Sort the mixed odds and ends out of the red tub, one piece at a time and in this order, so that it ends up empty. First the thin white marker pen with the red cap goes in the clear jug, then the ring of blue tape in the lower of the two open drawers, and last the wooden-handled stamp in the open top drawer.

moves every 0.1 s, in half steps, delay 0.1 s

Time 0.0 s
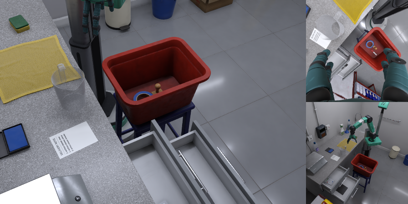C550 R462667486500600500528500596126t518426647i518574647m482574647r482426647e459581558

hold
R500504500
R500512500e500512500
R500522500e500524500
R500534500e500536500
R500544500e500542500
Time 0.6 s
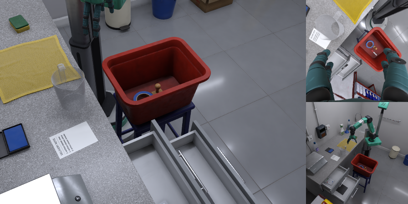C550 R462669486500600500528500596126t518426647i518574647m482574647r482426647e459583558

R500554500e499548497
R500556500e499548497
R500552500e501546498
R500546500e500544500
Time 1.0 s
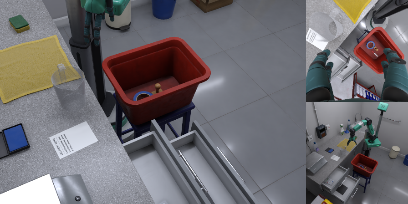C550 R462679486500600500528500596126t518426647i518574647m482574647r482426647e459591557

R500542500e500544500
R500542500e500544500
R500544500e500544500
R500544500e500544500
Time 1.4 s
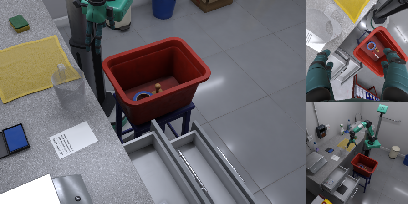C550 R462688486500600500528500596126t518426647i518574647m482574647r482426647e460600557

R500542500e500544500
R500542500e500544500
R500544500e500546500
R500546500e500546500
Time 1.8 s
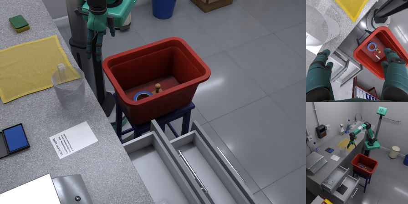C550 R462696486500600500528500596126t518426647i518574647m482574647r482426647e460609557

R500544500e500546500
R500546500e500546500
R500544500e500546500
R500546500e500546500
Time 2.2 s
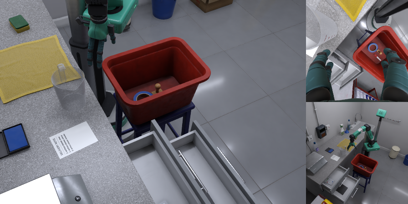C550 R462705486500600500528500596126t518426647i518574647m482574647r482426647e460618557

R500546500e500546500
R500542500e500546500
R500534500e500544504
R500520500e500532504
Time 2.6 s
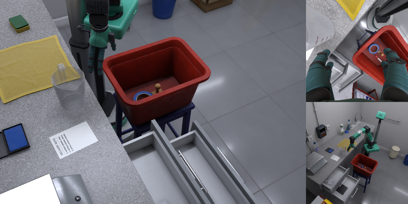C550 R462714486500600500528500596126t518426647i518574647m482574647r482426647e460627557

hold
R500502500
hold
hold
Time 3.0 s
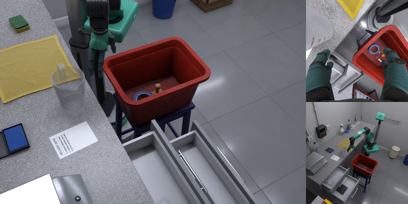C550 R462717486500600500528500596126t518426647i518574647m482574647r482426647e459631558

hold
R512512507500506500500t500507500i500493500m500493500r500507500
R526524514501512503500t500512500i500488500m500488500r500512500
R541536524502520505500t500511500i500489500m500489500r500511500
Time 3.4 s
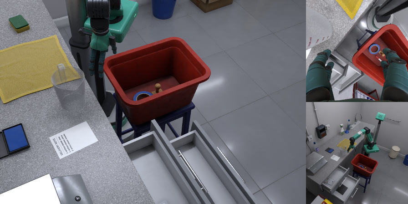C550 R464718487500600500531500595123t518430647i518569647m482569647r482431647e460631558

R549544531502526505500t500509499i500490499m500490499r500510499
R554550534503532506500t500506500i500489500m500489500r500511500
R554550534503536506500t500505500i500489500m500489500r500511500
R551548532505538507500t500505500i500488500m500488500r500512500
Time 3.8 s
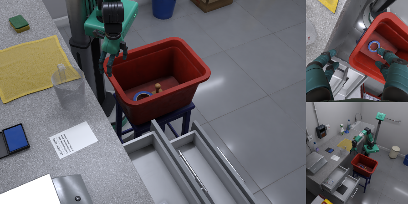C550 R473727493496600502548500588097t518442647i518555647m482555647r482445647e464631559

R547546530504538505500t500507500i500489500m500489500r500511500
R544544528504540505500t500508500i500489500m500489500r500511500
R542542527504540505500t500509500i500488500m500488500r500512500
R540540526506540506500t500509500i500488500m500488500r500512500
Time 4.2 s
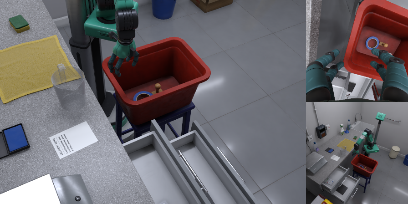C550 R483736499493600506569501572075t518451647i518542647m482542647r482458647e469633557

R540540526507538504500t500509500i500488500m500488500r500512500
R539540525505538503500t500508500i500488500m500488500r500512500
R536540526505538503500t500511500i500495500m500495500r500505500
R536538526507538504500t500512500i500495500m500495500r500505500
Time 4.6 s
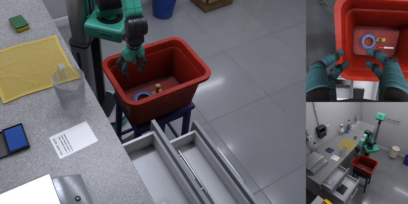C550 R490744504492599512586501551050t518462647i518528647m482528647r482472647e475635553

R537538524508540502500t500512500
R538538523506540501500t500505498i500488497m500488497r500512497
R537538524506540501500t500504500i500499500m500499500r500501500
R537538524506538501500
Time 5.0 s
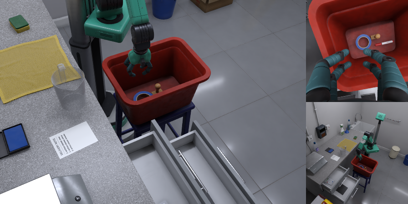C550 R498752509495598519597500526031t518474646i518521646m482521646r482479646e479639550

R537540524507538499500
R537540524507538499500
R537540524507538499500
R540540524507538499500
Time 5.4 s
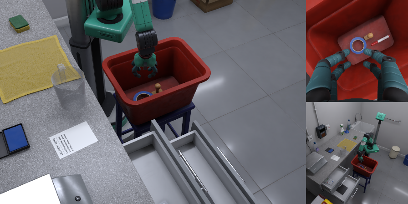C550 R505759515500597524600500500033t518476647i518524647m482524647r482476647e483642546

R537538524507538499500
R537538524508540498500
R537540524506540497500
R537540524506540497500
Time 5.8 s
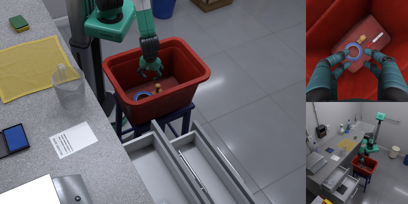C550 R513767519507596528596500473033t518476647i518524647m482524647r482476647e487646543

R537540524506538497500
R537538524506538497500
R538540523506538497500
R539540521505540496500
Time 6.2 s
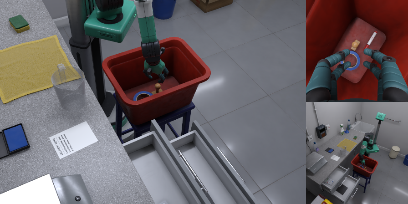C550 R521775524517594529586501449033t518476647i518524647m482524647r482476647e491650540

R538542518505540496500
R539542516505540496500
R543546512505538496500
R549552506503538495500
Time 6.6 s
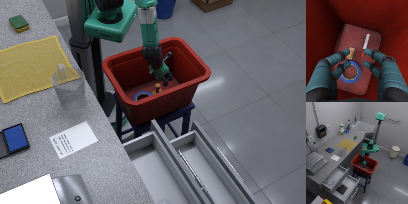C550 R529783528527593526569501427033t518476647i518524647m482524647r482476647e496655537

R552558501503538495500
R552564496503536495500
R548566492501532494500
R537558490500522496500
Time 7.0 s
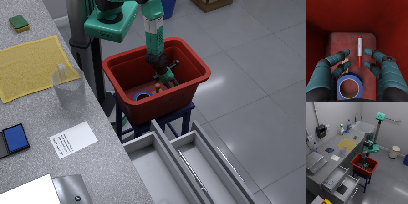C550 R539795528535591521549501413033t518476647i518524647m482524647r482476647e503664534

R525544491499516497500
R514524494
hold
hold
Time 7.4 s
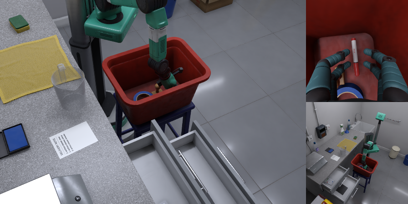C550 R544803526538591517540500409033t518476647i518524647m482524647r482476647e508673531

hold
R499512502
R499524502
R500538504
R501544503
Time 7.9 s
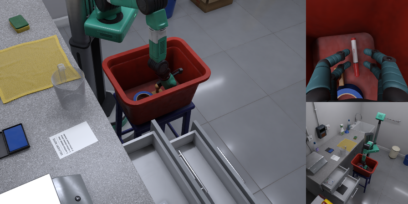C550 R544805527539591517540500409033t518476647i518524647m482524647r482476647e509675530

R500542504
R499532502
R500520500
R500514500
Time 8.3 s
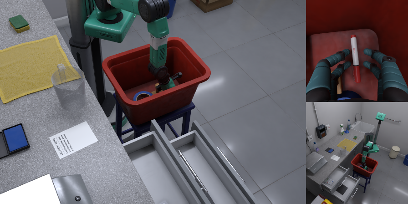C550 R544813527539591517541500409033t518476647i518524647m482524647r482476647e511682528

hold
hold
Rt500505500i500494500m500495500r500505500
hold
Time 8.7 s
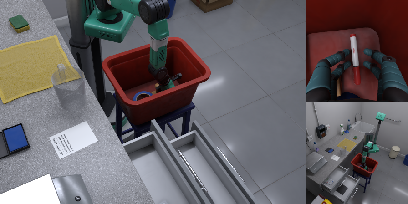C550 R544814527539591517540500409033t518476647i518524647m482524647r482476647e511683528

Rt500506500m500495500r500505500
Rt500505500i500494500m500495500r500505500
Rt500505500i500494500m500495500r500505500
Rt500505500i500494500m500495500r500505500
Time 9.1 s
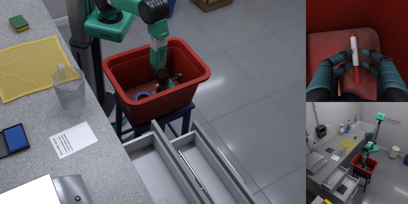C550 R544814527539591517540500409018t518483647i518517647m482519647r482481647e511683528

Rt500505500i500494500m500495500r500505500
Rt500505500i500494500m500495500r500505500
Rt500505500i500494500m500495500r500505500
Rt500505500i500494500m500499500r500501500
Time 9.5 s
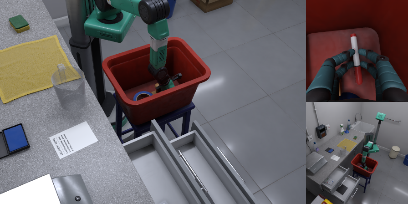C550 R544814527539591517540500409005t518489647i518510647m482515647r482484647e511683528

Rt500505500i500495500r500500499
R500504500t500502499i500497498m500495498r500504498
Rt500504497i500492496m500490497r500510497
Rt500508495i500486492m500484494r500516494
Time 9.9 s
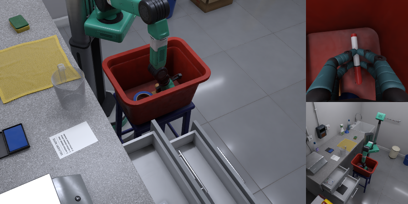C550 R544814527539591517541500409000t518493647i518506647m482515647r482485646e511683528

Rt500510495i500484492m500482493r500518493
Ri500485492
hold
Rm500483493
R498492499
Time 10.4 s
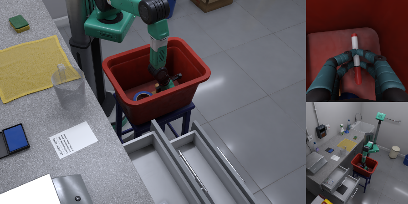C550 R544814527539591517541500409000t518494646i518505646m482513646r482486646e511683528

R493474496
R485450490498500504500t500507497i500490495m500487495r500513495
R474430486497498505500t500500499i500498499m500495499r500505499
R466418479496498507500i500499499m500495498
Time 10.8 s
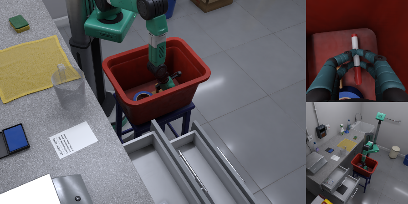C550 R542808526537591516541500409000t518493646i518505646m482514646r482486646e509679529

R456418476496500507500r500506498
R451422473496500507500m500494498
R446426473495500509500
R450436475497500510500
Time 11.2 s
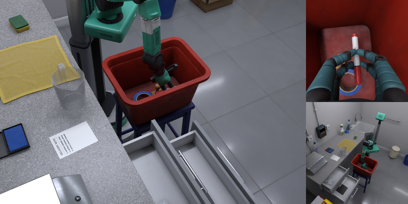C550 R533792521533593514541499409000t518492645i518506646m482514647r482485647e501664533

R459448480498502508500
R473468488i500497499
R485486494499500502500
Rt500502500
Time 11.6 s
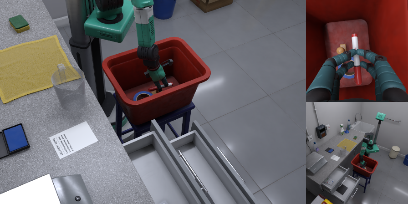C550 R525783517530595512540499408000t518492645i518506646m482514647r482485647e493654537

hold
R502500501
R500498500t500503499
R491486495499500502500i500496499
R478470490497500505500
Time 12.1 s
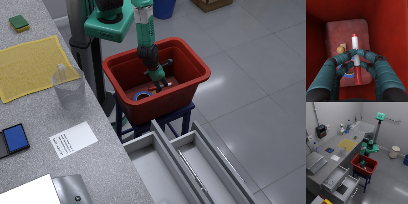C550 R525783517529595512541499409000t518492646i518506646m482514647r482485647e492654537

R462450482496502507500
R447436476494502511500
R437426469493502512500
R434420467492500514500
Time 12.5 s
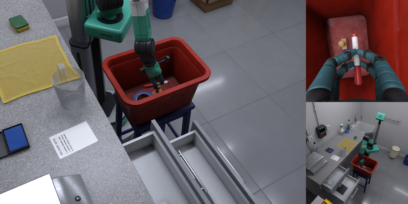C550 R518774514525596509540498408000t518493646i518506646m482514647r482485647e487647541

R431418463494500515500
R430418460493500517500
R433418460493502517500
R434418458491500518500
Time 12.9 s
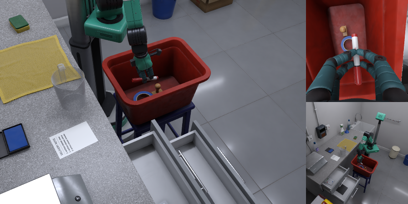C550 R504758507516599505540498408000t518493646i518505646m482514647r482485647e477638549

R435418456492500519500
R436418454492500519500t500502499i500497498
R438418455492500519500
R438418455491500518500
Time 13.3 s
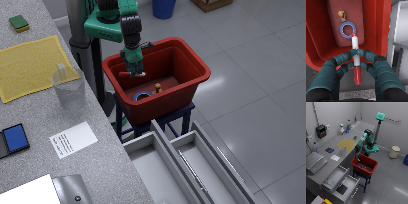C550 R491742498504600499540497408000t518493646i518505646m482514647r482485647e471633556

R437418453491500518500
R437420453491500518500
R437420453491500520500i500497499
R438420455491498520500
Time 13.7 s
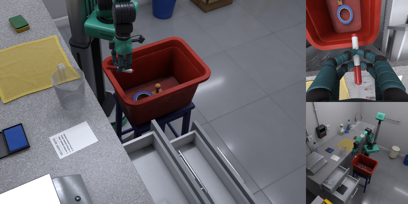C550 R478725488493599493540496408000t518493646i518506646m482514647r482485647e467631560

R437418453492498519500i500496499
R436420454491500518500
R433422452490500519500
R433424452491500520500
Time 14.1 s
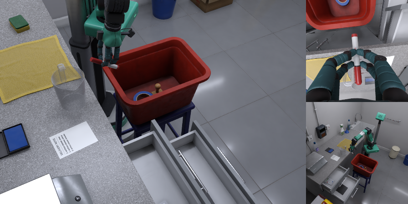C550 R465709479480597487541496409000t518493646i518506646m482514647r482485647e465631560

R431426451491500520500
R428432448491500520500
R424442448489500521500
R421454444489498521500
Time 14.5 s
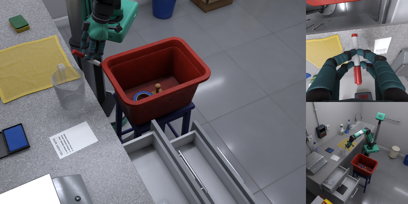C550 R451694469468593481542496409000t518492646i518505646m482514647r482485647e463632556

R419470443490498519500
R426486447491498518500
R440500459491500516500
R459508471494500511500
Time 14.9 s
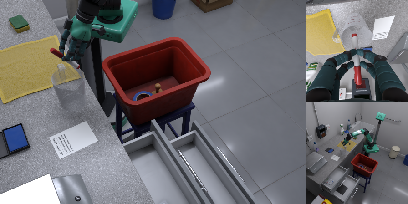C550 R435687458457586474543495410000t518492646i518505646m482514647r482485647e460636550

R479506484496500507500
R492504494
hold
hold
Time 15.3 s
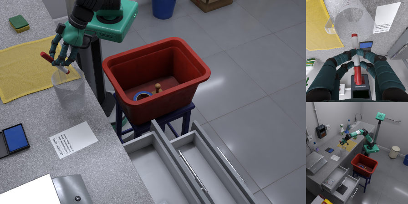C550 R430688454452583472543495410000t518492646i518505646m482514647r482485647e459637547

hold
R500500500
R500508500
R500524500
R500544500
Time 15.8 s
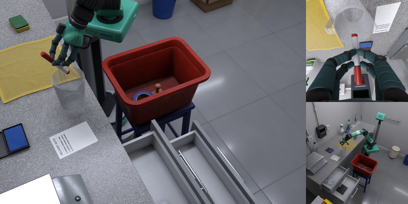C550 R430689454452583472543495410000t518492646i518505646m482514647r482485647e459637547

R500562500
R500572500
R503576499
R503568499i500497498
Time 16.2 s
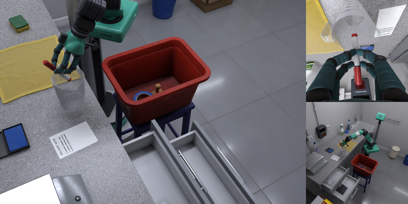C550 R430700454452583472543495410000t518492646i518505646m482514647r482485647e459638546

R503558499499500497500
R500542500
R499528502i500497499
R500514500
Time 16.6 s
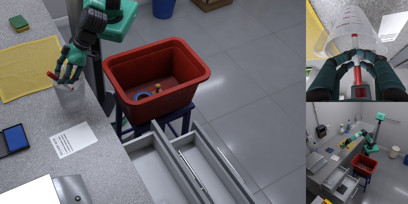C550 R430711454453583472543494410000t518492646i518506646m482514647r482485647e459639544

R500506500
hold
hold
hold
